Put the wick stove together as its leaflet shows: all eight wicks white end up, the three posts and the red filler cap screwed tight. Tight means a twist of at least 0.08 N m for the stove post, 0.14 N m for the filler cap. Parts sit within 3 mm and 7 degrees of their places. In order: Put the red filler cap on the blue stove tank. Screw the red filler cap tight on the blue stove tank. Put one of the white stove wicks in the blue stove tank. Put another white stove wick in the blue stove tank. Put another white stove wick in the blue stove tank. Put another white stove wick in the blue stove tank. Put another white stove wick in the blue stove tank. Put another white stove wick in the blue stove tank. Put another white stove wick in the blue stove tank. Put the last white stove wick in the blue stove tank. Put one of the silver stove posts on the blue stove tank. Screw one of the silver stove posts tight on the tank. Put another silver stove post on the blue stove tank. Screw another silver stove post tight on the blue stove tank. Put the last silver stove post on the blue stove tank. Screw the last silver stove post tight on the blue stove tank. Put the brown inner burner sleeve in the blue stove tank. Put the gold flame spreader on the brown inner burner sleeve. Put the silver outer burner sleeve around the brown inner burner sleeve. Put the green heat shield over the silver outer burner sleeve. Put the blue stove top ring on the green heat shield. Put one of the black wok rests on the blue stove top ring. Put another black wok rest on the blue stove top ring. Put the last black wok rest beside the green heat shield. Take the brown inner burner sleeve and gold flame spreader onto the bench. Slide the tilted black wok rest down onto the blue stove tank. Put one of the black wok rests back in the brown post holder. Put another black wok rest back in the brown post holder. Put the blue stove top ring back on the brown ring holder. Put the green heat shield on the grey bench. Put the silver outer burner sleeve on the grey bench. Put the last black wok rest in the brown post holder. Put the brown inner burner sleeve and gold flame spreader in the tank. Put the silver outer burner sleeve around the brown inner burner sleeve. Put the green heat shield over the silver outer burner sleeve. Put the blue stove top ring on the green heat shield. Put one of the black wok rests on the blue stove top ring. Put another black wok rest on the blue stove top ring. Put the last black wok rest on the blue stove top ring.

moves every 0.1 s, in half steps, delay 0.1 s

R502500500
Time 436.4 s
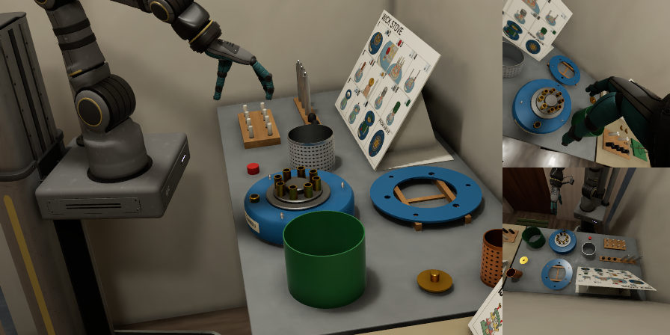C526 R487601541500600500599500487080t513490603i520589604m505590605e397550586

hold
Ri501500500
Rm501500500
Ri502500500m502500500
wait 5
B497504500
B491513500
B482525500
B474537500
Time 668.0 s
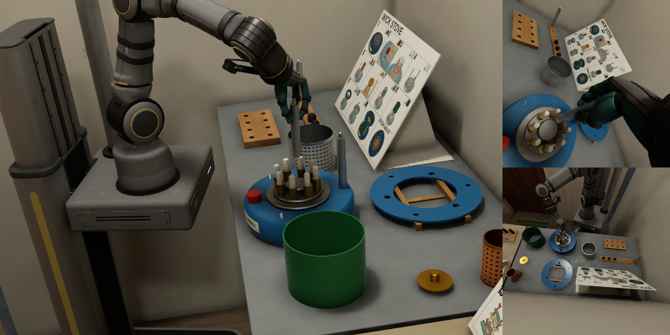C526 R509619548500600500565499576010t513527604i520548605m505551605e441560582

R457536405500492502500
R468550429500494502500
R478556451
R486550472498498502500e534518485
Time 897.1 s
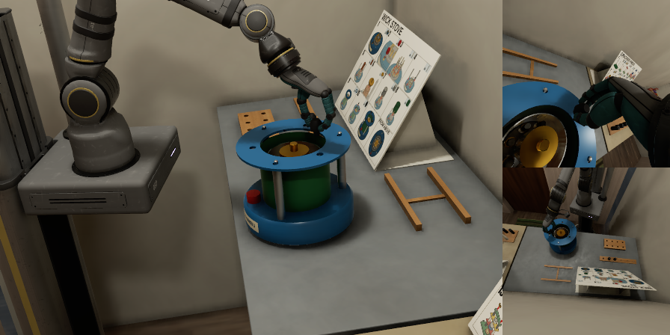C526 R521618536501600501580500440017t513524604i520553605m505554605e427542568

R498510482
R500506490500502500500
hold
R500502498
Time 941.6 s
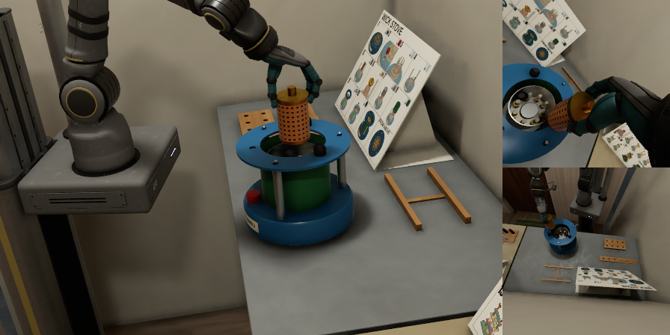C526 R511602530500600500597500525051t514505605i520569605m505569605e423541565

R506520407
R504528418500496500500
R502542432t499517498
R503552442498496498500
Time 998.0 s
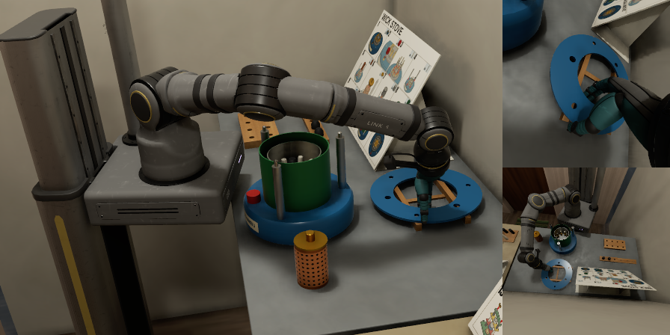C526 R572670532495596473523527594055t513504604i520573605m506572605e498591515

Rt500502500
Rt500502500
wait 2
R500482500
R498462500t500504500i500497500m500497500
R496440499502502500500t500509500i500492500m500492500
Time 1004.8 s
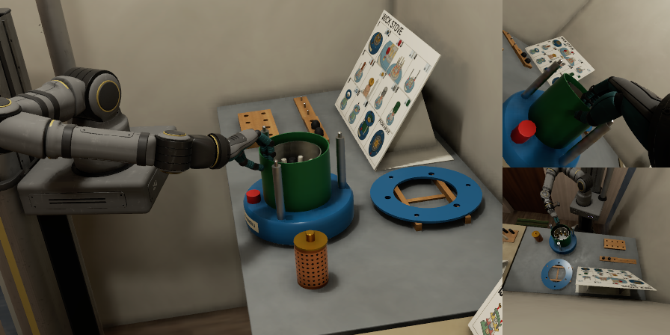C526 R494636537546583532568444547008t513528604i520550605m506548605e381593511

Rt499504500i500495500m500499500
Ri500500499
Rt500504500i500501499
Rt500504500
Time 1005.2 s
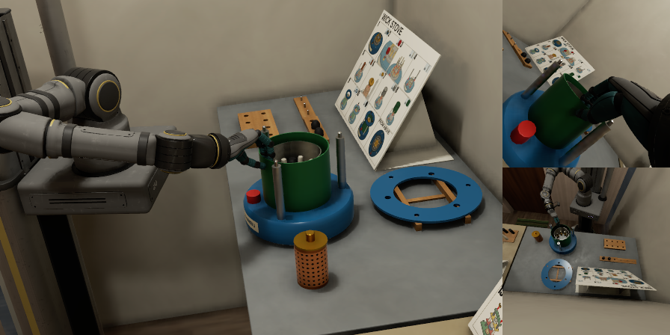C526 R494636537545583532568444547002t512532604i520547605m506547606e381593511

Rt500504500
Rt501505498i499497499m499496498
Rt501511495i498493498m499492496
Rt502517492i498490497m499489495
Rt502515493m499490495
hold
R500494500
R500490500
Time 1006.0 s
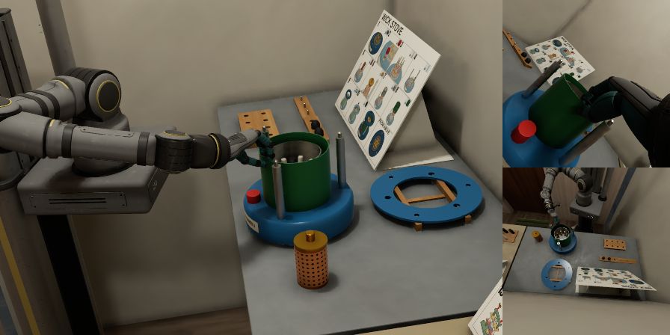C526 R494636537545583532568444547000t513536603i520547605m505545605e381593511

R500482500t501514494
R500478500
R502474500
R502474500
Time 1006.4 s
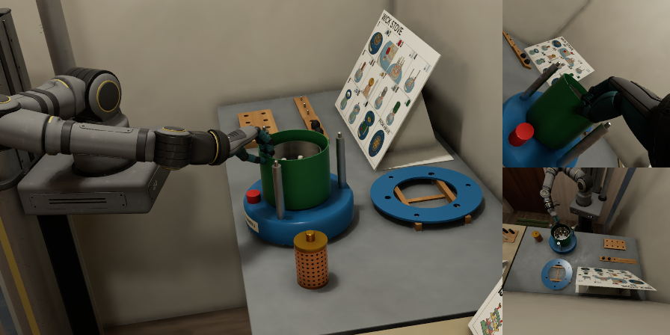C526 R494634537545583532569445547000t513536603i520546605m505545605e380592512

R502476500
R500478500
R500484500
hold
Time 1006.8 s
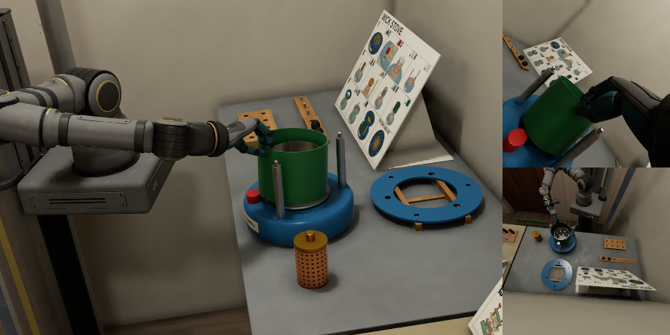C526 R494629537545583532569445547000t512536603i520547605m505546606e380589512

R502496500502500498500
hold
hold
hold
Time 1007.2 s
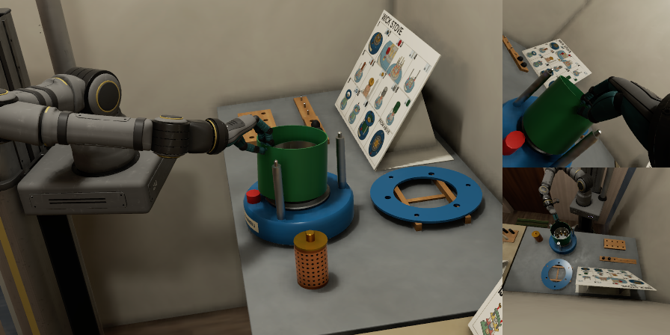C526 R494628537546583532568444547000t512536603i520547605m505546606e380589512

R500494498503500495500
R499488496509500492500
R499482496512500489500
R501478496512500487500
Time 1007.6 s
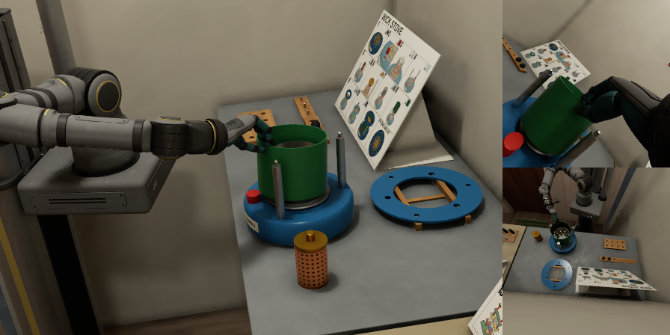C526 R494628537547581534567442546000t512536603i520547605m505546606e379591512

R502472498510500490500
R502468498
R502466500
R502466500
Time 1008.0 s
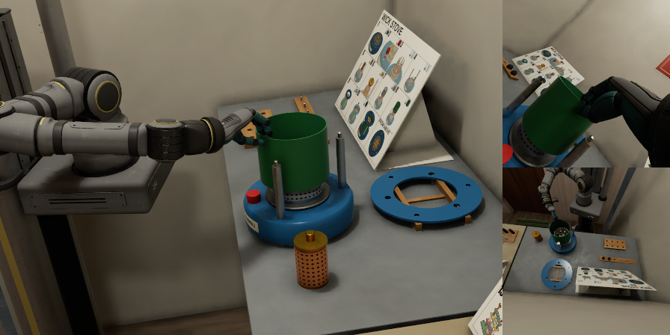C526 R494623536552576538564436542000t512536603i520547605m505546606e378595512

R500470502t501513495i498491496m500490494
R500476500
R500484500
hold
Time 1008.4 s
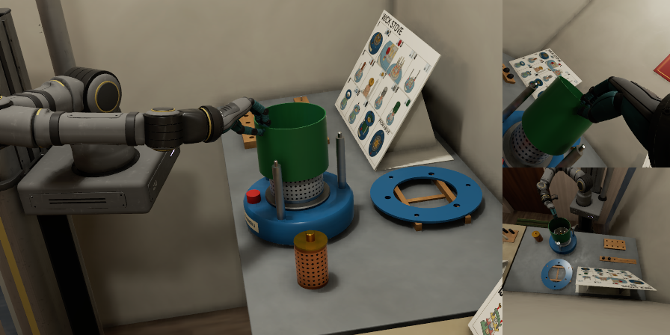C526 R494618536552576538564436542000t512536603i519546605m507545605e377592513

R502496500
hold
hold
Rt503514494i499493497
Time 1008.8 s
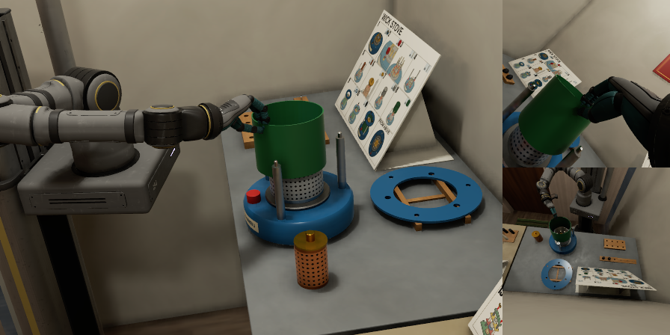C526 R494617536552576538564435542000t511535603i519546604m507546605e377592513

R500498500
R502492502
R504482501500502500500
R506472501
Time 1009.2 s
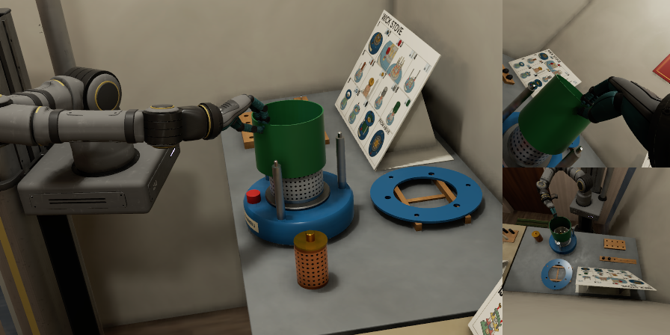C526 R494616536552576538564435542000t512536603i519546605m507546605e377591513

R508464498502504500500t503513495m497489494
R508454498502504498500
R508446500502506498500
R504440501
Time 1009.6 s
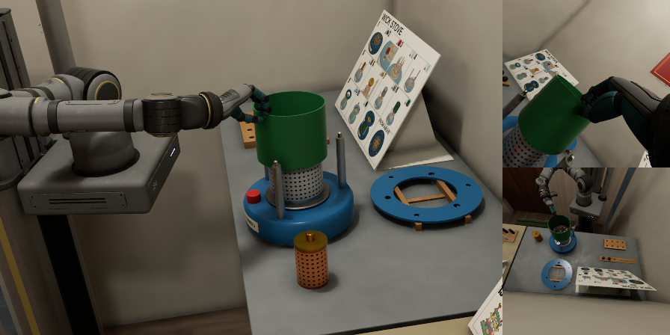C526 R495611536552576538565436541000t511536603i519546605m507546606e378588514

R502440502502504500500
R502446498502504500500
R506456491502506500500
R512472479502510498500
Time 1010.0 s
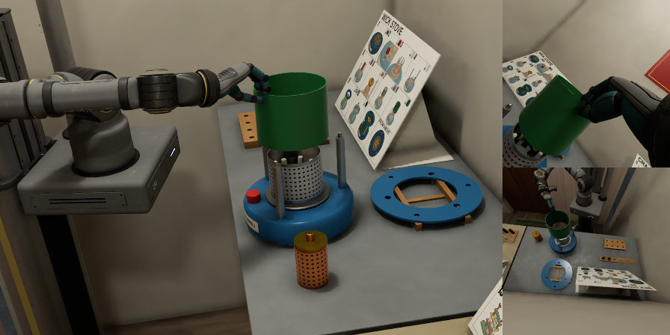C526 R495601536554576536566435539000t511536603i519546605m506546606e377583516

R520486467502512498500
R526496456502514498500
R531500449502516500500
R537502440502518500500t504513495m498488493
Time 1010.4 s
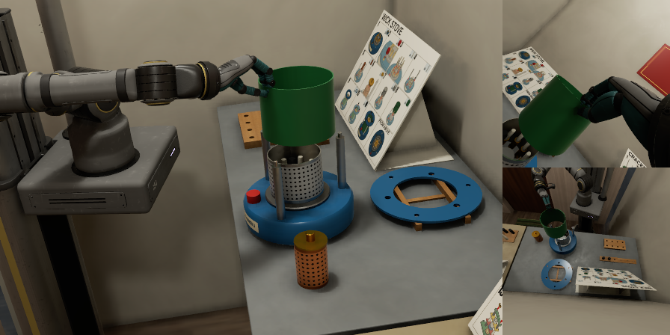C526 R498597531556576533568435534000t511536603i519546605m506546606e379581516

R542502432502522498500
R546502425502524498500
R549502421502526498500
R551504420502526498500
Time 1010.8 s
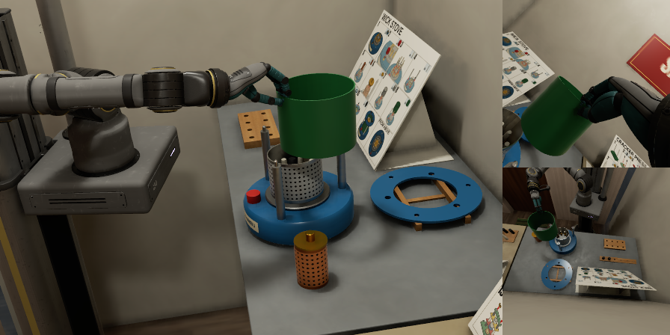C526 R505598520560575527571434525000t511535603i519546605m504545605e383581514

R551506420502526498500
R550514423502524498500
R546524425502522498500
R545538430502518498500
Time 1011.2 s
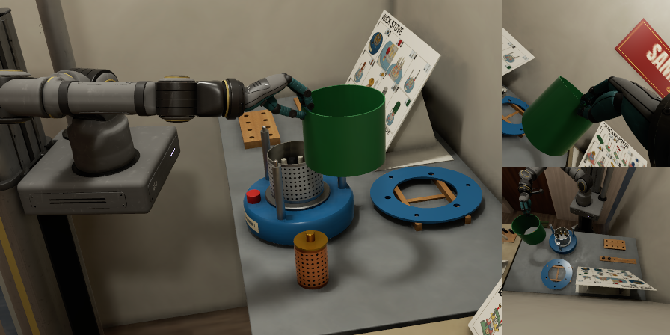C526 R514599505564575518573433514000t511535603i519546605m504545605e391581511

R543550432500514498500
R544558434500510498500
R542562436500510498500
R541564439500510498500
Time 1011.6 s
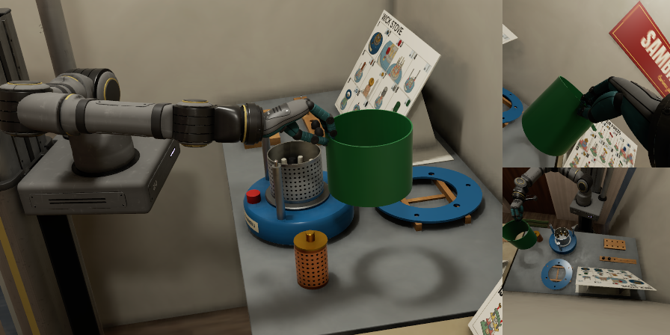C526 R522607493566574513574433507000t511535603i519546605m504545605e399587508

R538566443500510500500
R531568453500508500500
R523570465
R516574476500504498500
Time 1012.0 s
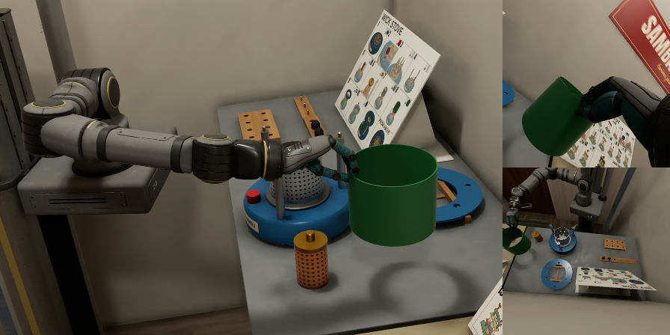C526 R529619482567574510574433502000t511535603i519546605m504545605e407596506

R508578488
R503576495
R502570500
R500560502
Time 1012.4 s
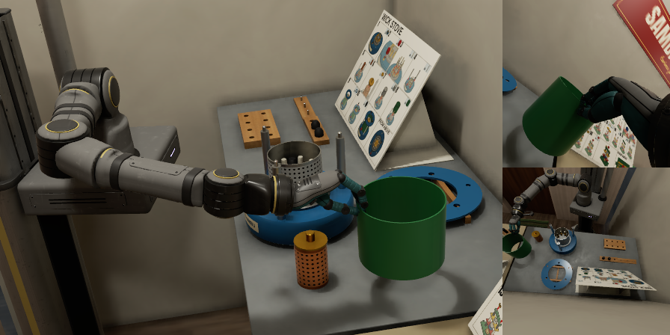C526 R531632479567574509574433501000t511535603i519546605m504545605e411606505

R500552502
R500540500
R500530500
R500516502
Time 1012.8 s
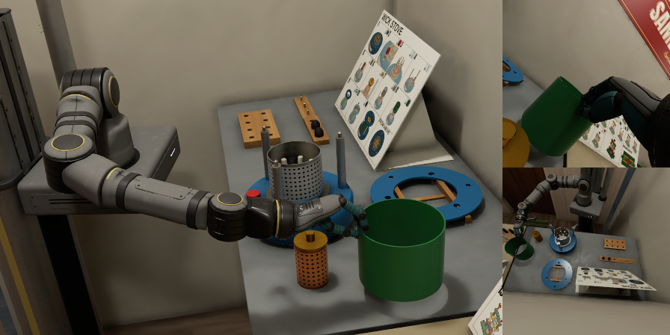C526 R531642479567574509574433501000t511535603i519546605m504545605e411612506

R500508502
R500502500
hold
hold
